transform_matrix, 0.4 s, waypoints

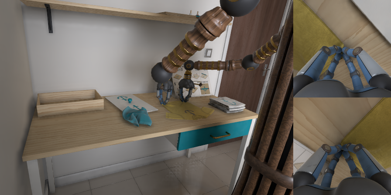R 727 -100 19, 0 0 -100, -3 100 0, 8, tips 0 -13 180, 14 0 179, 0 15 179, -14 1 180. L 722 101 20, 0 0 -100, -2 100 0, 8, tips 0 13 180, 15 1 179, 0 -15 180, -15 0 181. Base. Camera -416 814 498, 85 -42 -32, -42 -90 7
right matrix: -1.000 -0.028 -0.002 0.727 -0.028 1.000 0.002 -0.100 0.002 0.002 -1.000 0.019; gripper: 0.008; thumb: 0.000 -0.013 0.180; index: 0.014 0.000 0.179; middle: 0.000 0.015 0.179; ring: -0.014 0.001 0.180
left matrix: -1.000 -0.017 0.005 0.722 -0.017 1.000 -0.003 0.101 -0.005 -0.003 -1.000 0.020; gripper: 0.008; thumb: 0.000 0.013 0.180; index: 0.015 0.001 0.179; middle: 0.000 -0.015 0.180; ring: -0.015 0.000 0.181
base: 0.000 0.000 0.000

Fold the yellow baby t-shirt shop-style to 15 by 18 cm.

right matrix: -1.000 -0.026 -0.002 0.727 -0.026 1.000 -0.002 -0.098 0.002 -0.002 -1.000 0.017; gripper: 0.000; thumb: 0.000 -0.004 0.176; index: 0.002 0.000 0.175; middle: 0.000 0.005 0.175; ring: -0.003 0.000 0.175
left matrix: -1.000 -0.017 0.003 0.721 -0.017 1.000 -0.002 0.098 -0.003 -0.002 -1.000 0.017; gripper: 0.000; thumb: 0.000 -0.006 0.170; index: -0.009 0.000 0.165; middle: 0.000 0.010 0.165; ring: 0.012 0.000 0.164
